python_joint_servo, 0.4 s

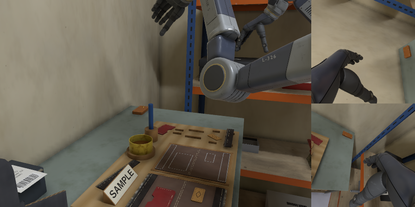R joints 63 81 -49 101 68 -99 24, 493 -328 1151, 0 0 -100, 100 0 0, 96, tips 15 -12 123, 21 106 124, 4 106 125, -13 107 122, -28 104 102. L joints -10 73 -17 74 8 -81 -24, 676 13 1237, 60 21 -77, -66 68 -32, 96, tips 15 12 123, 21 -106 124, 4 -106 125, -13 -107 122, -28 -104 102. Torso joints 601. Base. Camera 130 679 1229, 62 -73 -29, -76 -65 0
right.servo_j([1.103, 1.406, -0.858, 1.755, 1.180, -1.721, 0.420])
right.gripper.move(0.096)
right.move_thumb(0.015, -0.012, 0.123)
right.move_index(0.021, 0.106, 0.124)
right.move_middle(0.004, 0.106, 0.125)
right.move_ring(-0.013, 0.107, 0.122)
right.move_little(-0.028, 0.104, 0.102)
left.servo_j([-0.173, 1.282, -0.293, 1.297, 0.131, -1.416, -0.419])
left.gripper.move(0.096)
left.move_thumb(0.015, 0.012, 0.123)
left.move_index(0.021, -0.106, 0.124)
left.move_middle(0.004, -0.106, 0.125)
left.move_ring(-0.013, -0.107, 0.122)
left.move_little(-0.028, -0.104, 0.102)
torso.move(0.601)
base.move(0.000, 0.000, 0.000)

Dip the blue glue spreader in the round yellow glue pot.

right.servo_j([1.103, 1.405, -0.859, 1.756, 1.179, -1.721, 0.420])
left.servo_j([0.036, 1.319, -0.640, 1.166, 0.534, -1.341, -0.135])
